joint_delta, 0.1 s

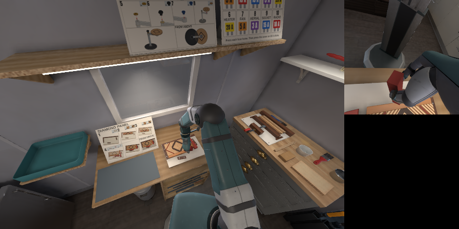R joints -25 52 96 57 -147, 469 157 152, 27 -24 -93, -96 3 -28, 11, tips 16 29 124, 16 65 125, 7 45 63. Torso joints 838. Base. Camera 19 191 942, 69 15 -70, 21 -98 0

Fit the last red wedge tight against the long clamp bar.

R523548429580452489t501511497i502488497m500500500
